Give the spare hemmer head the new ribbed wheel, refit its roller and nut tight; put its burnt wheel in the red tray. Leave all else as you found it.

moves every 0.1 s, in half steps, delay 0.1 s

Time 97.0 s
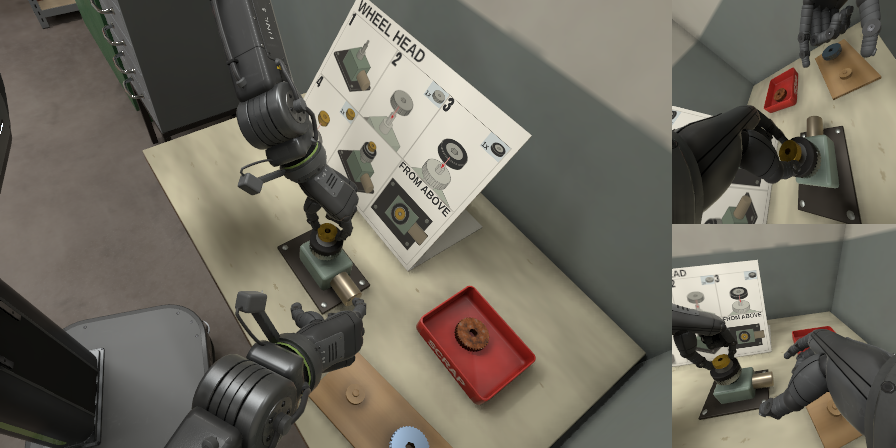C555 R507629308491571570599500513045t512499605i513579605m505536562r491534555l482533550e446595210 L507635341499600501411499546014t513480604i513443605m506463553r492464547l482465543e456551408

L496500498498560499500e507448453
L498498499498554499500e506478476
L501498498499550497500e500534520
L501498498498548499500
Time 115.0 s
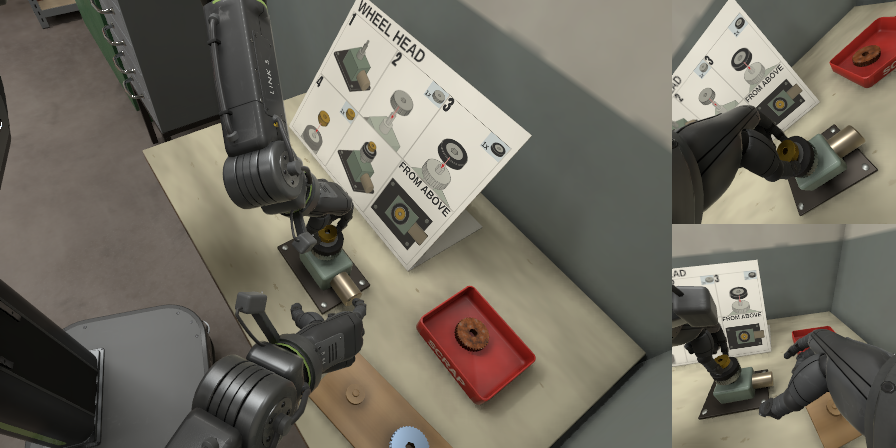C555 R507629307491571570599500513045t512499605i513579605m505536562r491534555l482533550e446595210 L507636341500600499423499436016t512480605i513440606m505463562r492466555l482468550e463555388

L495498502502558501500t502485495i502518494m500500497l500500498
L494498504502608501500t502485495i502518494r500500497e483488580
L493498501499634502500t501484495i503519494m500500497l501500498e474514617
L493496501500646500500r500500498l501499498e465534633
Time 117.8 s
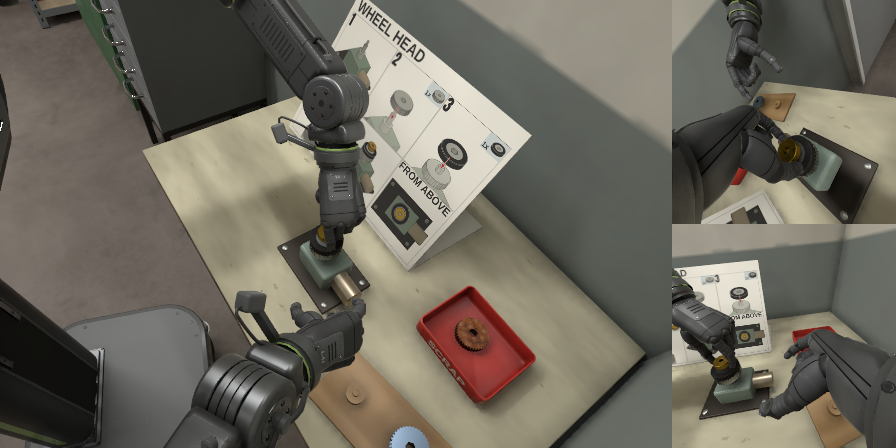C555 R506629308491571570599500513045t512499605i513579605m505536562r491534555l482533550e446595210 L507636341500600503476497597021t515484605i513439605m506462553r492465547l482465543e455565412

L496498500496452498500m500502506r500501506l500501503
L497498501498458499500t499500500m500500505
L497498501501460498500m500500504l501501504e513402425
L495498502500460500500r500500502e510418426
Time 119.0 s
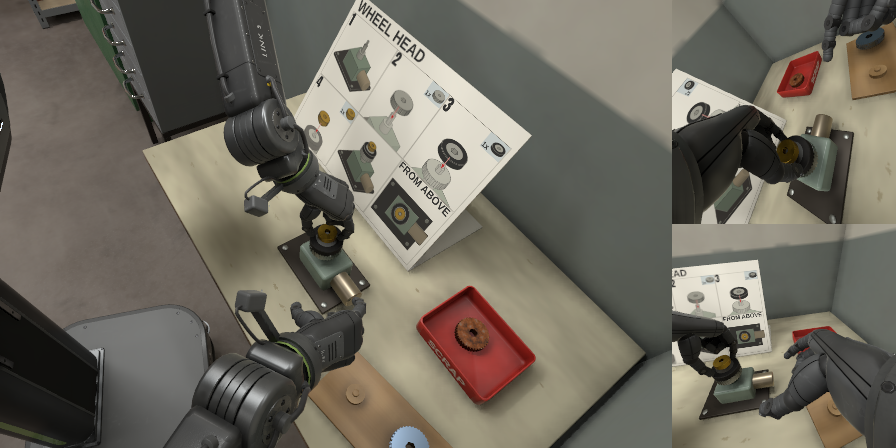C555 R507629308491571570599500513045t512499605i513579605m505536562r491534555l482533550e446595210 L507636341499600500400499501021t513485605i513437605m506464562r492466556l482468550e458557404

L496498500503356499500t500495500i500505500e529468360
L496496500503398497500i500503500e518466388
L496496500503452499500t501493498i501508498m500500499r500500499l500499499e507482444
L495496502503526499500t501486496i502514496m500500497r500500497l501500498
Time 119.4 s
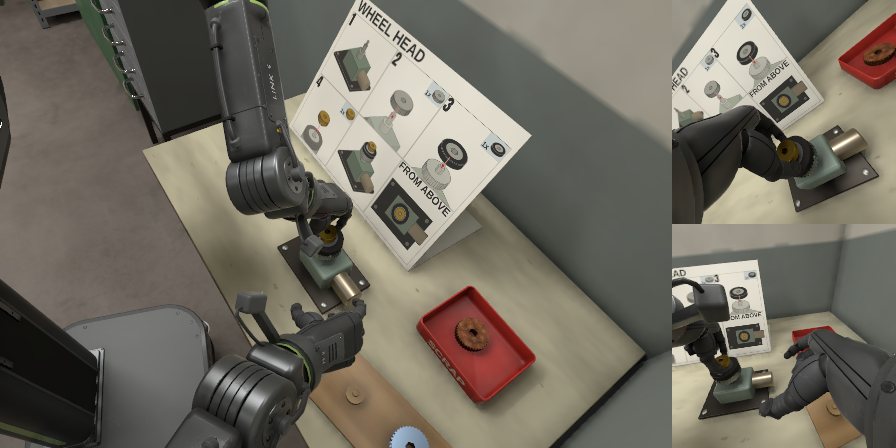C555 R507629307491571570599500513045t512499605i513579605m505536562r491534555l482533550e446595210 L507636341500600499428499431016t513480605i513440606m506464562r492466556l482468550e463555386

L494498504502586501500t501484495i502518494l501500498
L495498502500624500500i502517495m500500497r500500497l501500498e479500600
L493498501500642500500t500484495i503518495m500500497l500500498e469528628
L495498502500648500500r500500498l500500498
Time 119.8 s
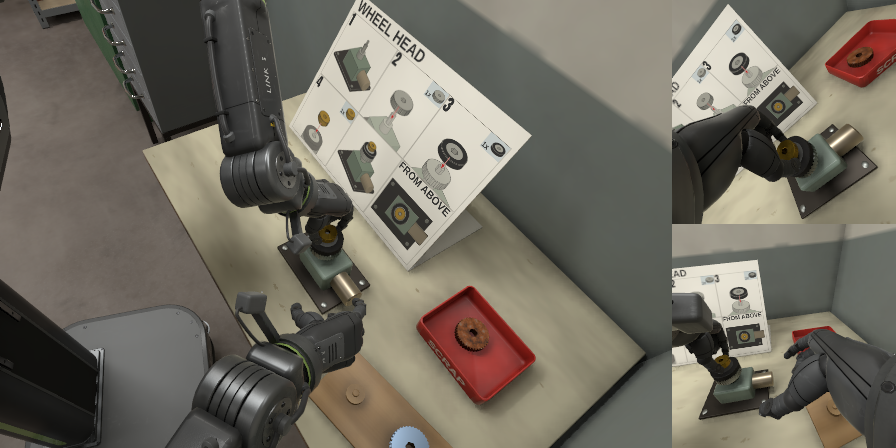C555 R507629308491571570599500513045t512499605i513579605m505536562r491534555l482533550e446595210 L507636341500600500411500455013t514478604i512442605m506464559r492466553l483467548e462552391

L497498503501648498500m500500497r500500498l500500498
L497496501499630497500
L497496501498608499500m500500498r500500498l500500498
L496498500497590501500
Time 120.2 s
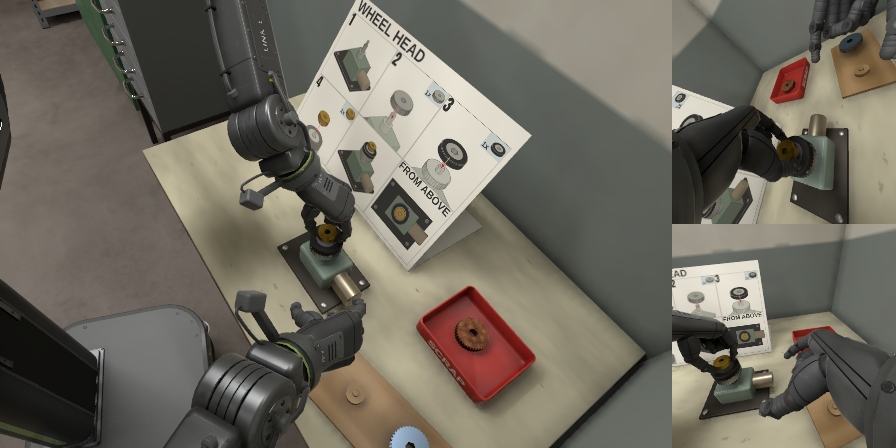C555 R506629308491571570599500513045t512499605i513579605m505536562r491534555l482533550e446595210 L506637341499600501406499533013t514478604i514442605m506463555r492466550l482467545e456554407

L497498503497580501500m500499498r500499498l500499499e502438464
L499496502496568498500
L502494501497558497500
L504496500498552495500
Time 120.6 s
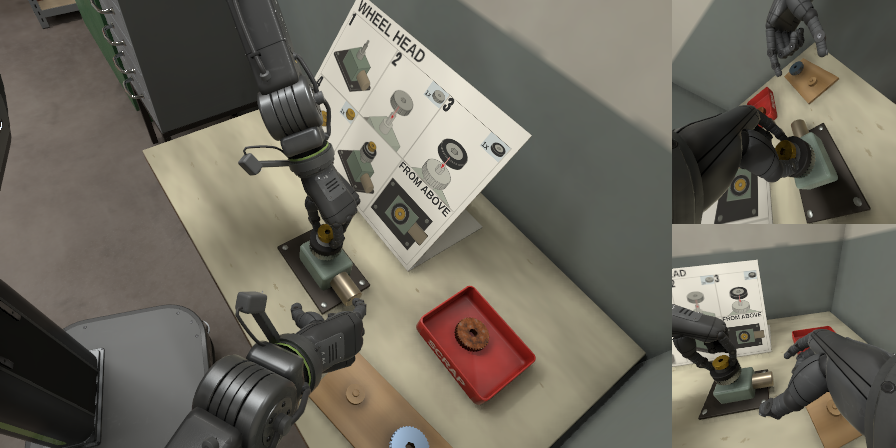C555 R507629307491571570599500513045t512499605i513579605m505536562r491534555l482533550e446595210 L506637341498600501432498573012t512477604i514442605m506463553r492466548l482466544e456546405

L502496501498552499500i501516495r499499499l500499499e487612560
L499496502498552499500
L498498504499558502500
L499498502500584500500
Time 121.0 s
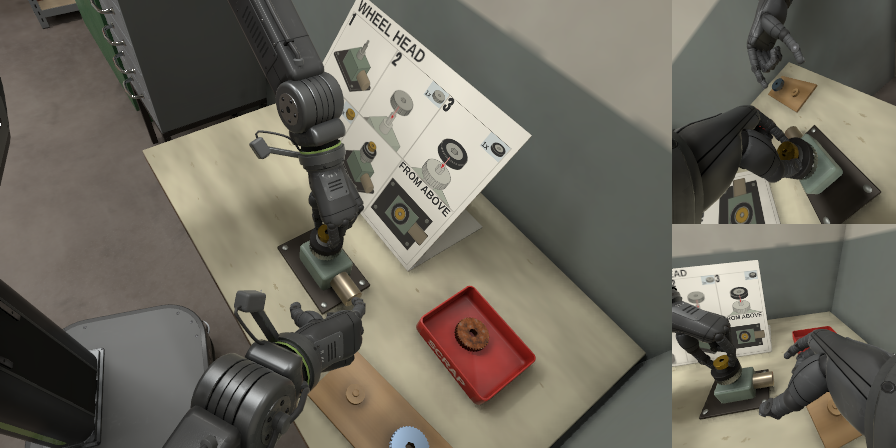C555 R506629308491571570599500513045t512499605i513579605m505536562r491534555l482533550e446595210 L506636341500600501456499590014t515479604i514444605m506463553r492465547l482465543e455559412

L499498502499612502500
L499498502497636501500e531570422
L499496502495636502500t496482495r500499499
L498496499495598502500
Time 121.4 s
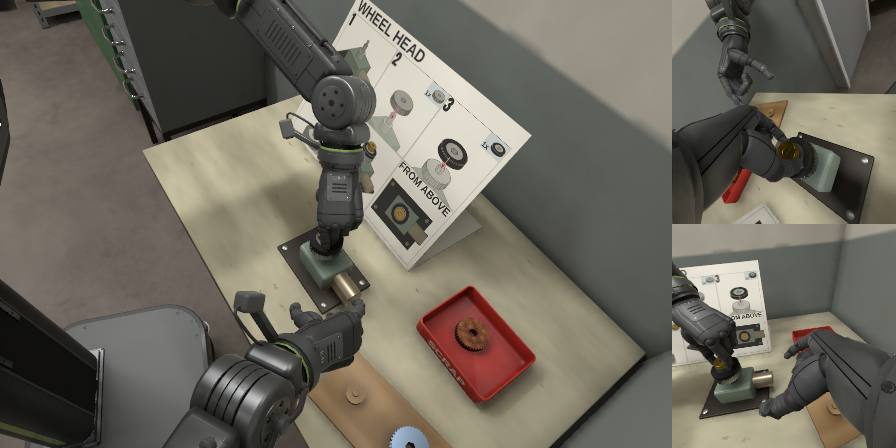C555 R506629308491571570599500513045t512499605i513579605m505536562r491534555l482533550e446595210 L506637341500600502509498600013t517479604i513443605m506463553r491465547l482465543e456573409

L498496499497554503500
hold
Lt495483495
hold
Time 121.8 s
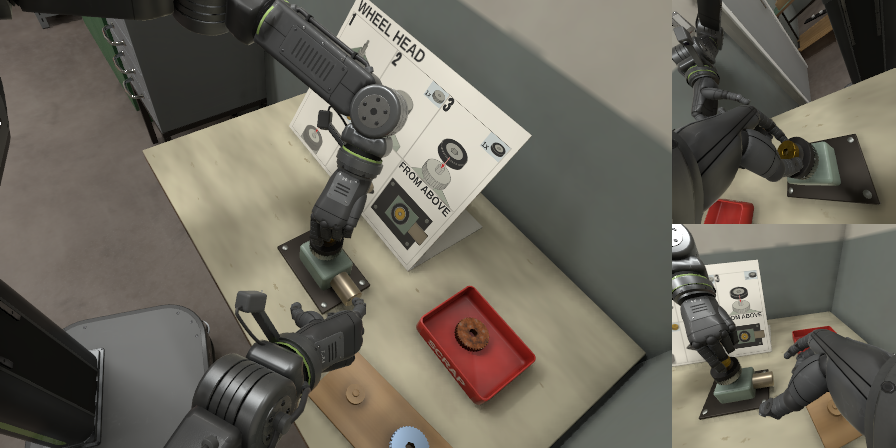C555 R506629308491571570599500513045t512499605i513579605m505536562r491534555l482533550e446595210 L506637341500600500549500587013t517479604i513443605m506463553r491464547l482465543e460576399

L499496497t494484495i502515495
L499496497500496500500t497492498i501507498
L499496497500490500500t501500500i499500500
L499498497501460498500t500501500i499499500e489490537
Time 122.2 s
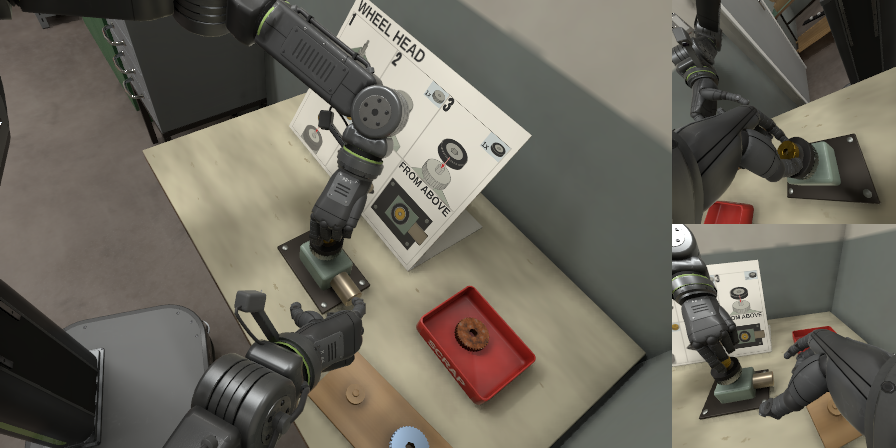C555 R506629308491571570599500513045t512499605i513579605m505536562r491534555l482533550e446595210 L506637341500600500549500587014t516479604i514443605m506463553r491464547l482465543e460576398

L498498499503418499500t500501500i500498500
L497498503502382501500t499501500i501497500e467458588
L494498504500362500500t499501500
L493496501496376500500i500498500
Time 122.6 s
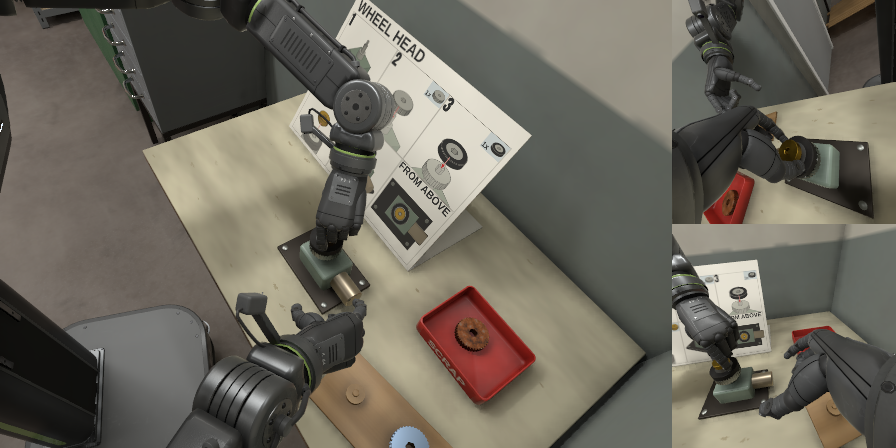C555 R507629307491571570599500513045t512499605i513579605m505536562r491534555l482533550e446595210 L507637341500600502515498599019t517483604i513441605m506463553r491464547l482465543e457573407

L494496499494408499500t498501500m500501503r500501502l500500501e491414516
L494496498494436499500t497501500i499499500m500501506r500501503l500501503
L496496498496454498500i499499500m500501506r500502506l501502504
L497498501498458499500t498500500m500500505r500500504l501501504e508412456
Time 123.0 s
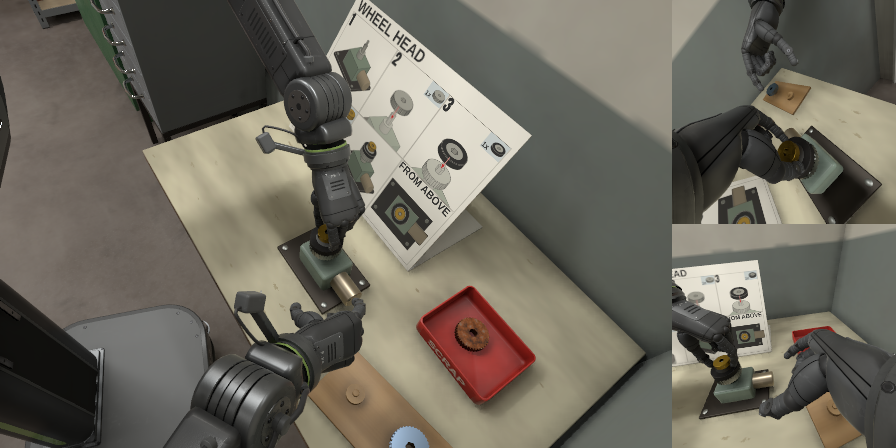C555 R506629308491571570599500513045t512499605i513579605m505536562r491534555l482533550e446595210 L507636341500600501457499590020t515484604i513439605m506464556r492465548l482466544e455559412

L497498501499460497500m500500504r500500502l500500503e513404429
L494498504500460500500t499500500r500500502l500500502e510408421
L490500502501456503500e504454460
L491500501500436504500r500500502l500500501e497534527
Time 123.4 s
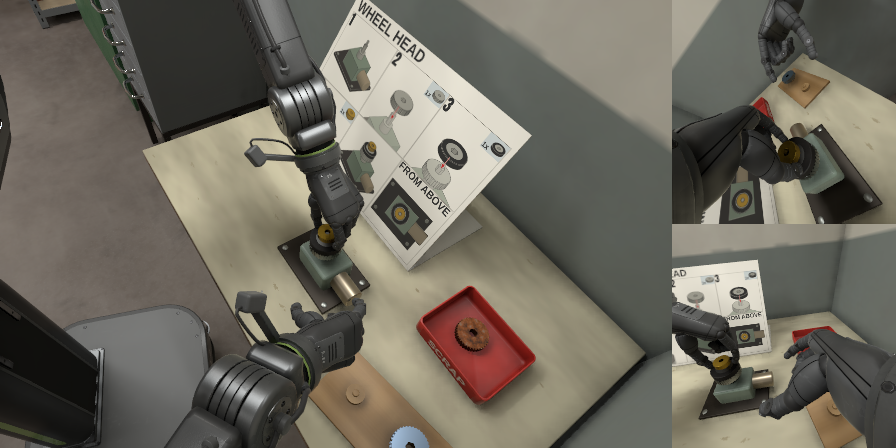C555 R507629308491571570599500513045t512499605i513579605m505536562r491534555l482533550e446595210 L507637341501600500438500578020t513484604i513438605m506464562r492466553l482467548e456544403

L497498501500410500500l500500501e496578555
L505496504500384496500r500500501
L507494505501366494500i500499500
L504494502500356496500
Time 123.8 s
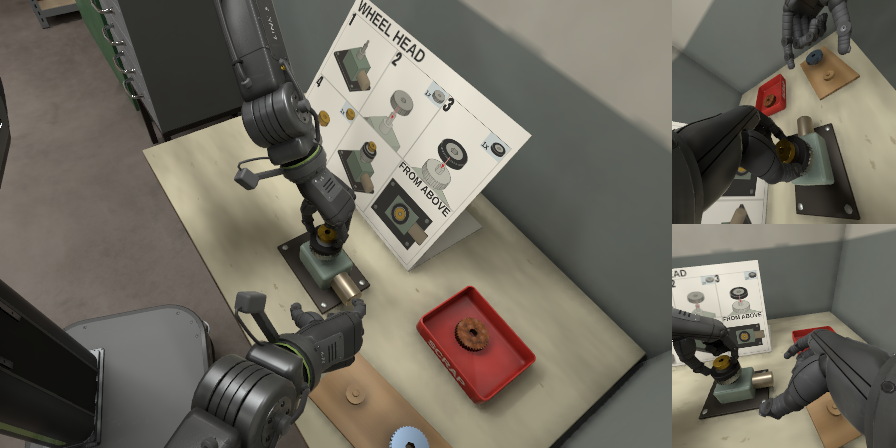C555 R506629308491571570599500513045t512499605i513579605m505536562r491534555l482533550e446595210 L506637341498600501411497545021t513484604i513437605m506464562r492466555l482467550e456551407

L498494499500352496500t500499500e535534417
L496498500501352498500t500495500i500504500e537496383
L496498500503352499500e532470359
L496498500503384499500t500496500i500504500e521470379
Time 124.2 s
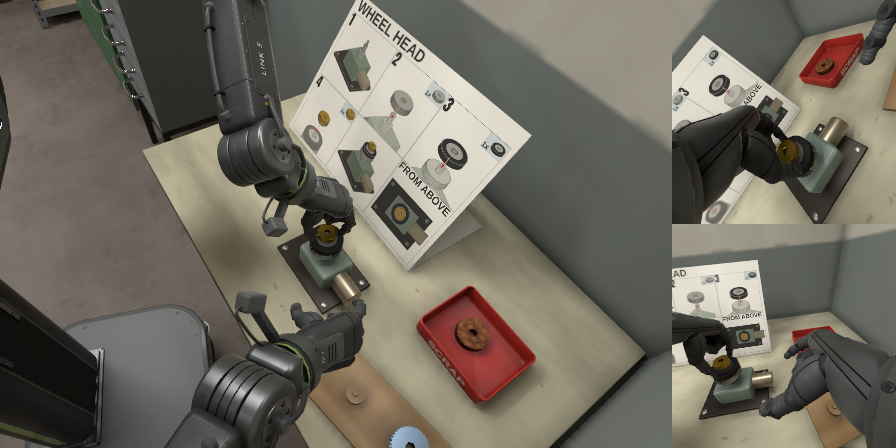C555 R507629308491571570599500513045t512499605i513579605m505536562r491534555l482533550e446595210 L506636341499600499406499466019t513482604i513438605m506464562r492466555l482467550e461558397

L496496500503434499500t500499500i500502500
L495496502503504499500t500492498i501509498m500500499r500500499l500500499e501494494
L497498503503568499500t501486496i502516496m500500497r500500498l501500498e491484542
L495498502502614501500t501484495i502518495e482490584
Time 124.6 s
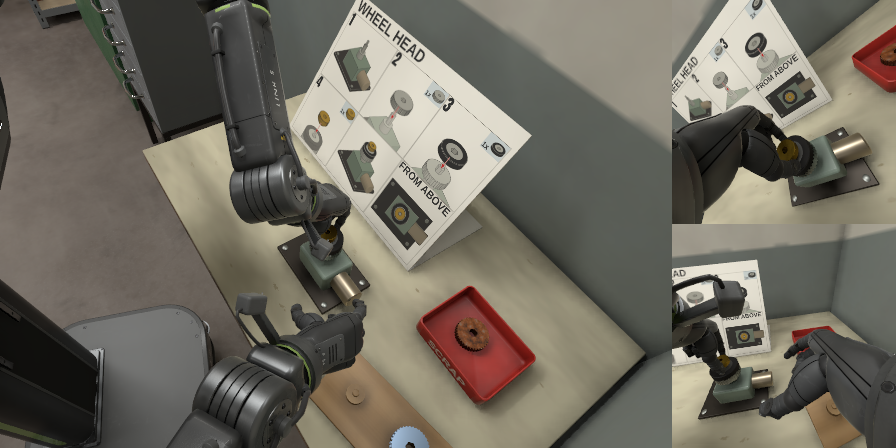C555 R507629307491571570599500513045t512499605i513579605m505536562r491534555l482533550e446595210 L507636341500600499431500428014t513479604i513440605m506464562r492466555l482467549e463554384

L495498502500638500500t500483495i502518495m500500497r500500498l501500498e472516616
L495498502500648500500m500500497r500500498l500500498e463532632
L495498502498650499500r500500498
L497498503499636497500m500500497r500500498l500500498e469492572
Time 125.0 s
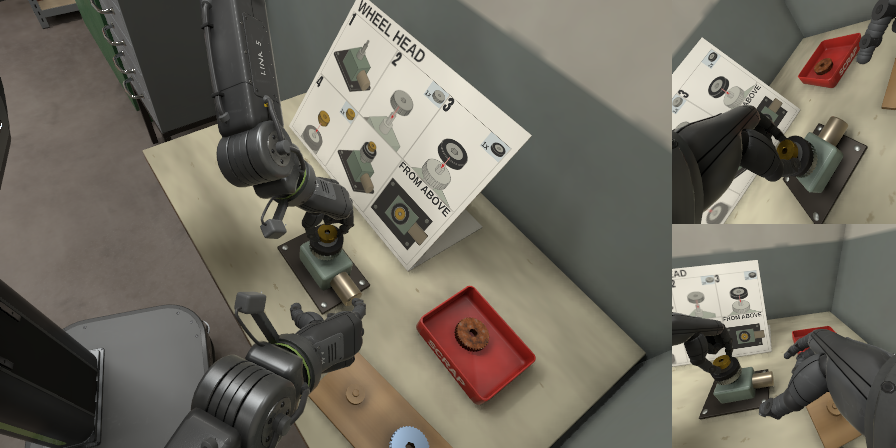C555 R506629308491571570599500513045t512499605i513579605m505536562r491534555l482533550e446595210 L506637341499600500401499488013t514478604i512441605m506464558r492466552l482467547e459555400

L497498503499614497500
L496498500498596499500m500500497r500500498l500499498
L495498502497584501500
L498496504498572499500e504452465
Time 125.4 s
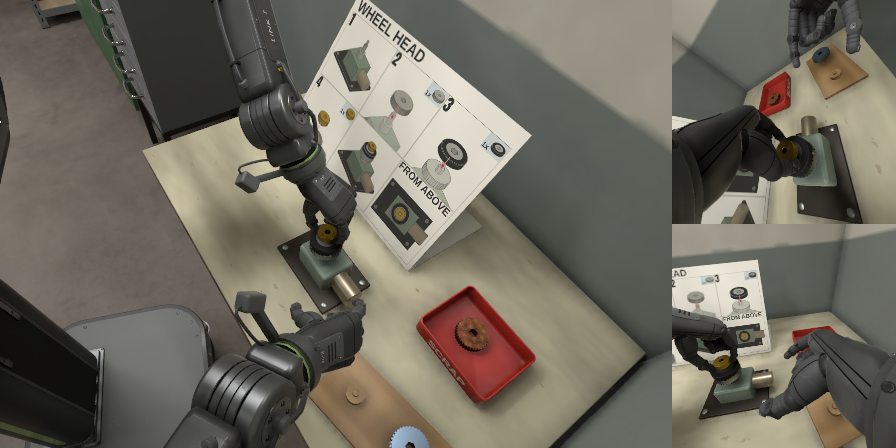C555 R506629308491571570599500513045t512499605i513579605m505536562r491534555l482533550e446595210 L506637341499600501416499554012t513477604i512441605m506464555r492466550l482467545e456551408

L502496501497560497500m500499499r500499498l500499499
L502496501497552497500
L500496500498548499500
L499498502498548499500e485608555
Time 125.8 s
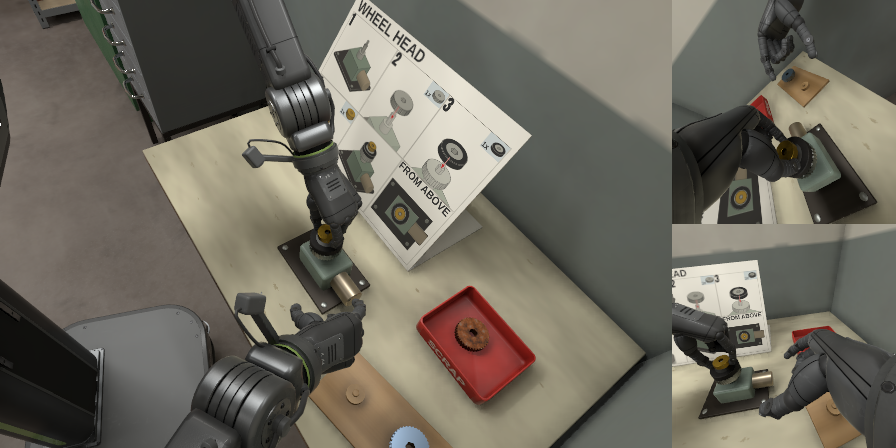C555 R506629307491571570599500513045t512499605i513579605m505536562r491534555l482533550e446595210 L506637341500600501441499581013t513479604i512442605m506463553r492465548l482465543e456549407

L499498502498548499500
L499498502500566500500t499483495i503516495r499499499
L499498502500596500500
L499498502499624502500e522582444
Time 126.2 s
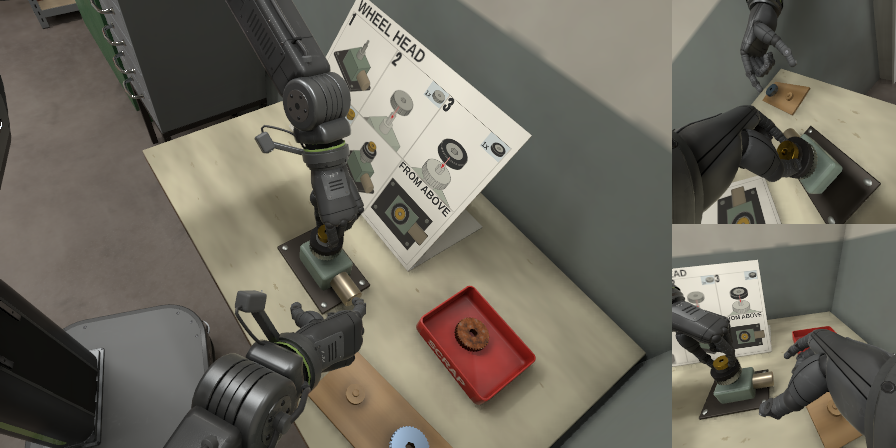C555 R506629308491571570599500513045t512499605i513579605m505536562r491534555l482533550e446595210 L506637341500600501466499594014t514479604i512443605m506463553r492465547l482465543e454564414

L499498502497640501500e537556407
L498496499495620502500t499491498i501508498
L496496498495572502500t500501500i500501500
L496498498497504501500i500499500
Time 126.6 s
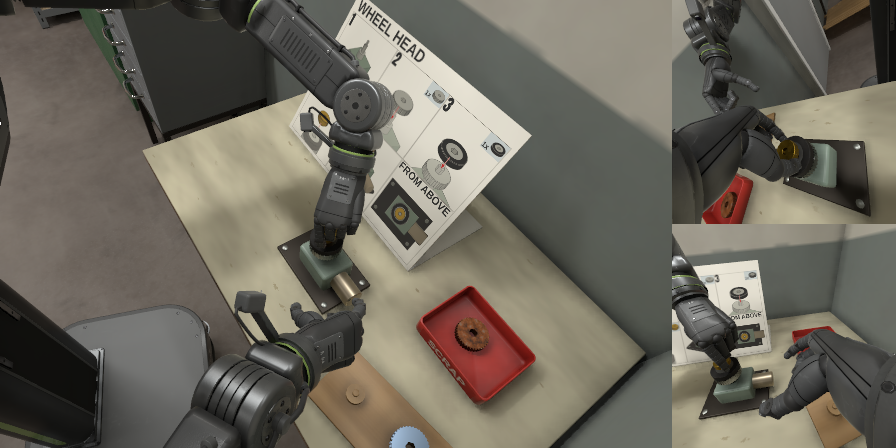C555 R507629308491571570599500513045t512499605i513579605m505536562r491534555l482533550e446595210 L506637341500600501534499594014t515479604i513442605m506463553r491464547l482465543e458575403

L497498501500436500500t499501500i500498500e482482551
L497498503503388499500t499501500i500497500
L497498503501362498500t499501500i500497500
Re502500501 L496496500498372499500t500502500e478416551
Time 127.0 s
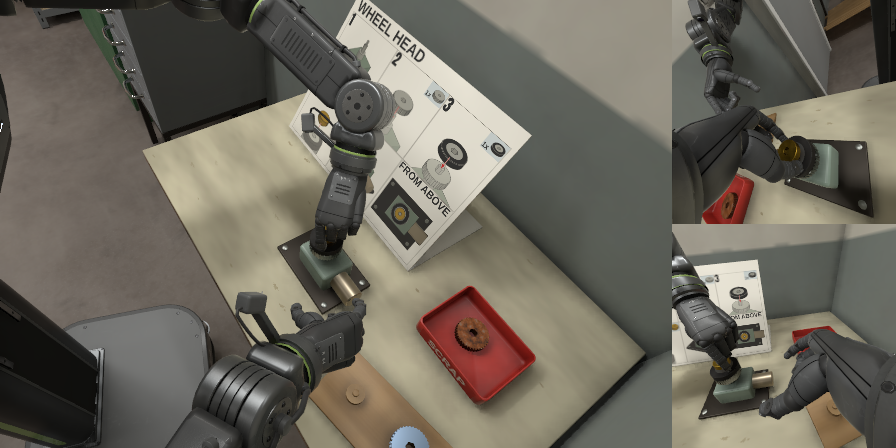C555 R507629308491571570599500513045t512499605i513579605m505536562r491534555l482533550e446595210 L507637341500600502518498598018t515482605i513440605m506463553r491464547l482465543e457573407

L494496498494404499500t499502500m500500502r500500501l500500501
L494496498494436499500m500501504l500500502e501420492
L496498500496454500500t499501500m500500505r500502505l501502504
L496498500498462499500t499500500m500500505r500501503l500501503
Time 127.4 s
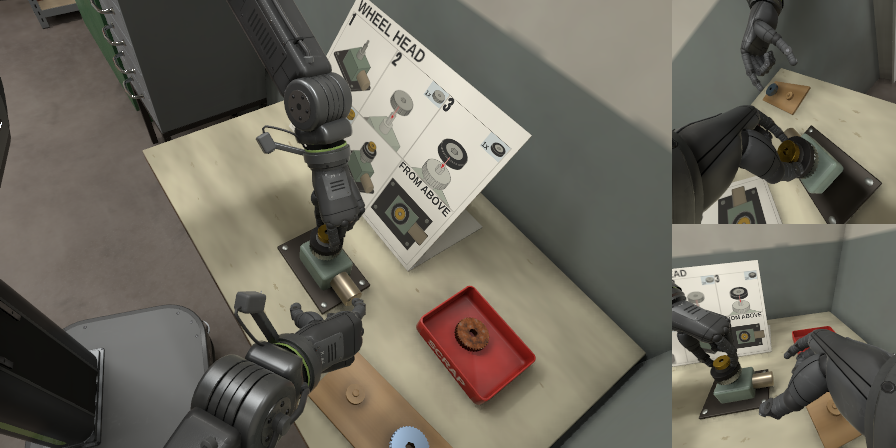C555 R506629308491571570599500513045t512499605i513579605m505536562r491534555l482533550e446595210 L507637341500600501458499591021t514484605i513438605m506463555r491464548l481465544e454560413

L497498501500464500500t499500500m499500505
L497496503500464500500i499499500r501501503l500500501
L494498504502464501500m500500502l501500501e507420427
L491500501501450503500m500500501r500501503l501500501e502484486
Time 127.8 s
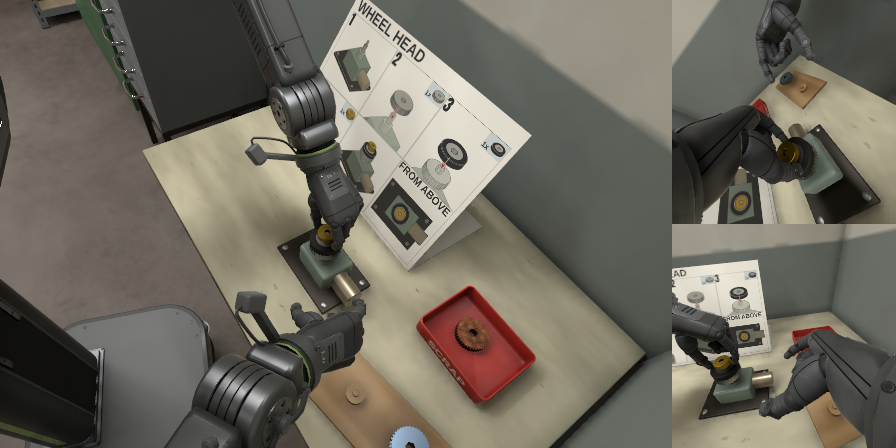C555 R507629308491571570599500513045t512499605i513579605m505536562r491534555l482533550e446595210 L507637341500600500440500580021t513484605i513438605m505463561r491466551l481466547e456547405

L494500499499426502500m500500501r500500502l501501503e496550540
L499496502499398497500l500500501
L507494505500376496500l500500501e511576515
L505496504500362496500l500500501e524548465
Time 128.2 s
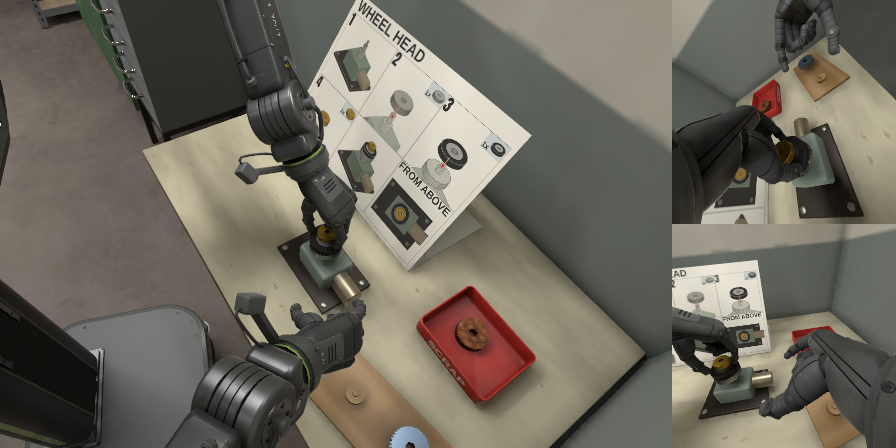C555 R506629308491571570599500513045t512499605i513579605m505536562r491534555l482533550e446595210 L505637341498600501416497554021t513484605i512437605m505464562r492467555l482467549e456548406

L503496499500354496500i500501500
L498498499502352496500t499497500i500503500e535520402
L497498501503350497500t499495500i500505500e533506383
L495496502503358499500t500495500i500505500e526490372
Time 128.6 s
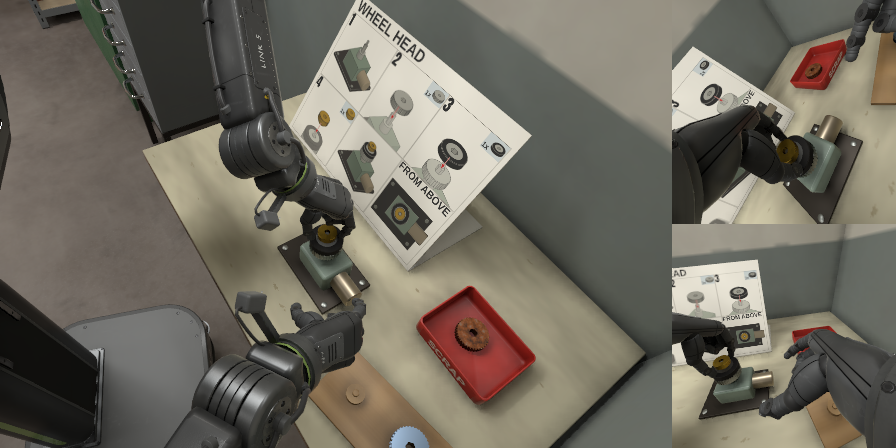C555 R507629308491571570599500513045t512499605i513579605m505536562r491534555l482533550e446595210 L507637341499600499402499478020t513483605i512438605m505464562r492467555l482467550e460555399

L495496502503402499500t500498500i500502500
L494496499503460499500t501492498i501508498m500500499l500500499
L496498500502532501500t502486496i502515496m500500497r500500498l500500498e497496518
L495500502502590501500t502483495i503518495l501500498
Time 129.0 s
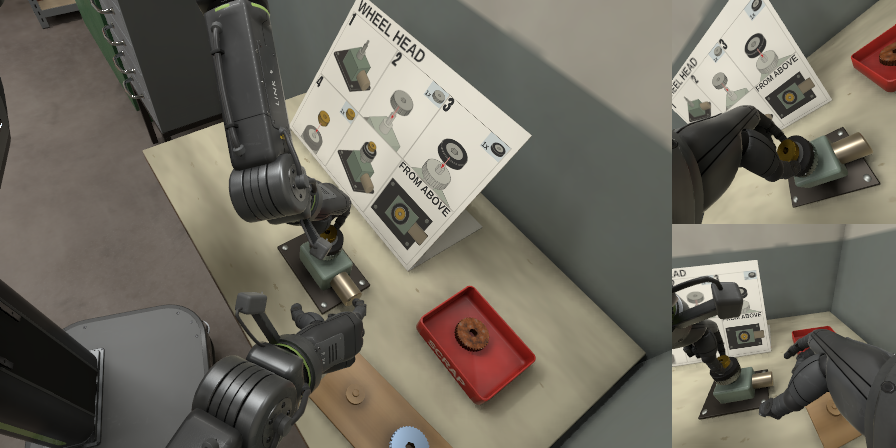C555 R507629307491571570599500513045t512499605i513579605m505536562r491534555l482533550e446595210 L507636341500600499432500427015t512480604i513440605m505464562r492467555l482467550e463554384

L495498502500626500500m500500497r500500497l501500498e478502602
L496498500500642500500i503518495m500500497l501500498e468534630
L496498500500648500500t501483495r500500498l500500498e460536629
L497498503498646499500m500500497r500500498l500500498
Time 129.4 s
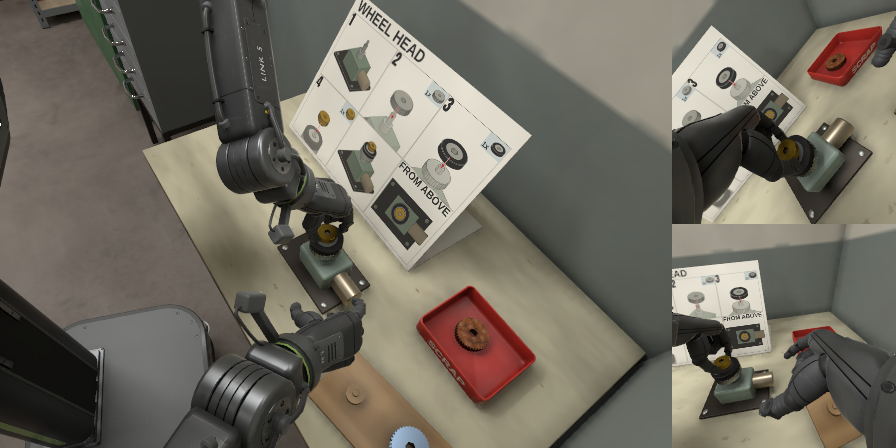C555 R506629308491571570599500513045t512499605i513579605m505536562r491534555l482533550e446595210 L506637341499600500403499476013t513478604i514441605m505463558r492467552l483467547e460554397

L495498502499630497500
L496498500498610499500m500500498r500500498l500500498e483464523
L496500500497594501500
L497498501497582501500t502484496m500499498r500499498l500499498e504446469
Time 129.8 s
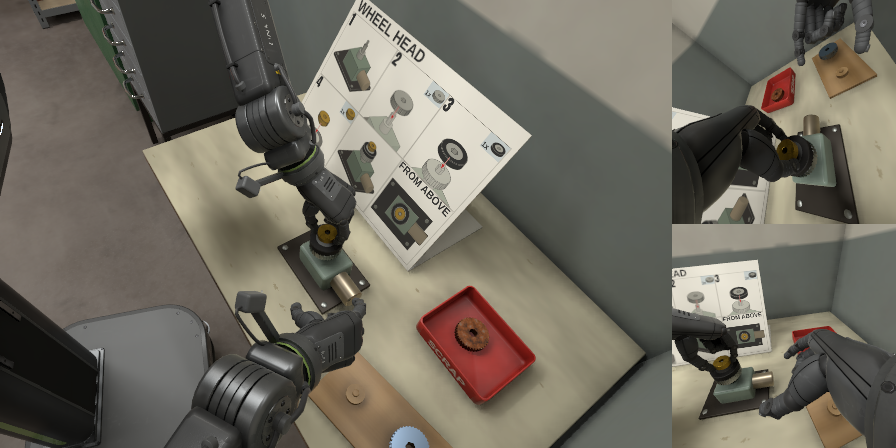C555 R507629308491571570599500513045t512499605i513579605m505536562r491534555l482533550e446595210 L506637341499600502413498548013t512478604i514441605m505463555r492467550l482467545e455554409

L501496503496570498500
L502496501497562497500
L502498501497560497500t503487496i500515495r499499499l500499499
L499498502498560499500t502491498i499508498
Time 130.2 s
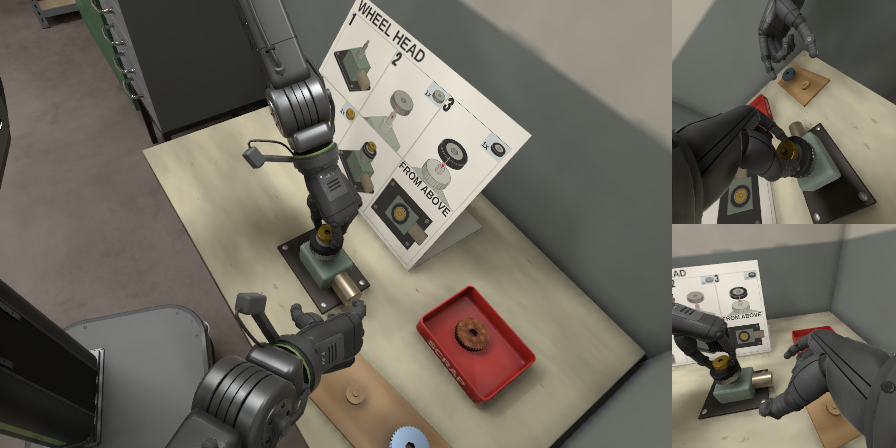C555 R506629307491571570599500513045t512499605i513579605m505536562r491534555l482533550e446595210 L506637341499600501440498580014t512479604i514442605m505462553r492466548l482466543e455550408

L499498502498570499500t501487497i500510497e496598520
L499498502498596499500t500485496i502513497r500499500
L497498501498622499500t499484496i503515496e522588453
L497498501497640501500t498482495i503517495
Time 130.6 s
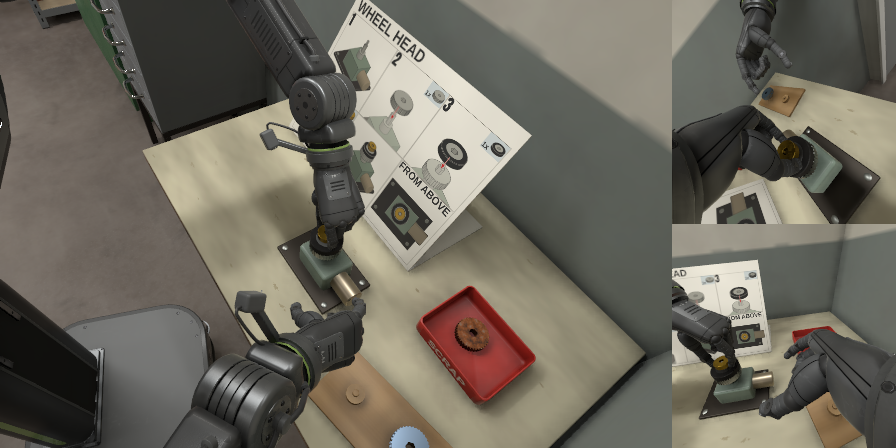C555 R506629308491571570599500513045t512499605i513579605m505536562r491534555l482533550e446595210 L506637341500600502475498597014t516479604i512442605m505462553r491465547l482465543e454566413

L496498498496630500500
L496498498496590500500
Lt497483495r500499499
hold
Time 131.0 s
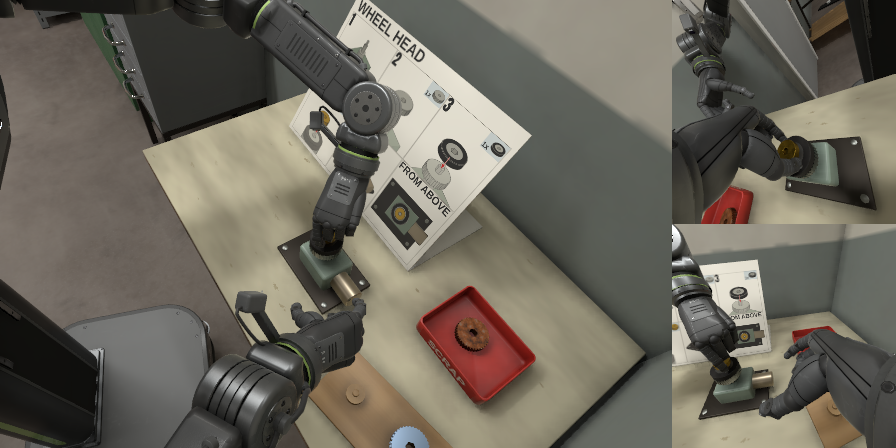C555 R507629308491571570599500513045t512499605i513579605m505536562r491534555l482533550e446595210 L506637341500600500543500590014t516479605i513442605m505462553r492464547l482465543e459576401

hold
L496498498502502501500
hold
hold
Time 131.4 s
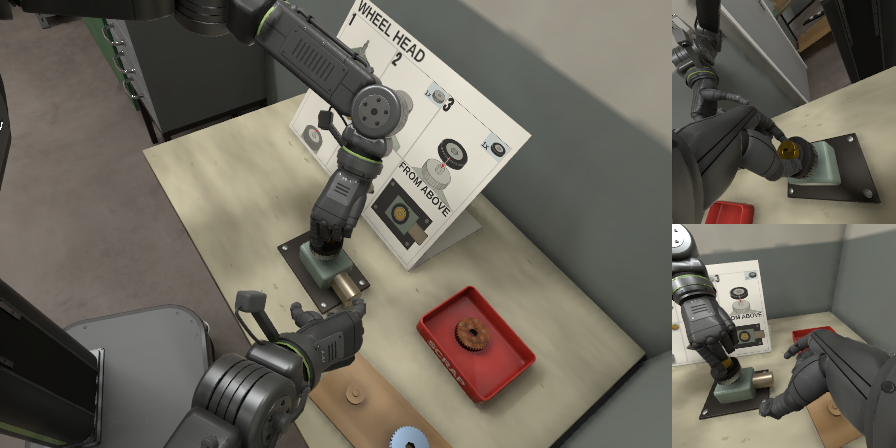C555 R506629308491571570599500513045t512499605i513579605m505536562r491534555l482533550e446595210 L506637341500600499550501587014t514479605i513443605m505462553r492464547l482465543e460576399

L499498497503494499500t498485496i502514496
L499498497503482499500t499494499i501506499e498492510
L498498499503444499500t500500499i500499500
L498498499503402499500t500501500e471470579
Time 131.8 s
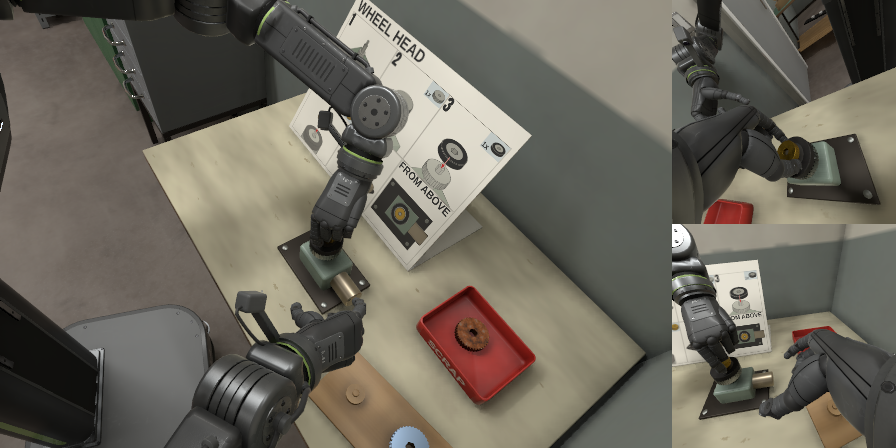C555 R507629308491571570599500513045t512499605i513579605m505536562r491534555l482533550e446595210 L506637341500600500547500588015t514480605i513443605m505462553r492464547l482465543e460576399

L497498501501370498500i499498500
Re502500501 L497498503498362499500t501501500i500497500e471418568
L495496502494386498500t501502500i500496500
L494496499494420499500e497412503
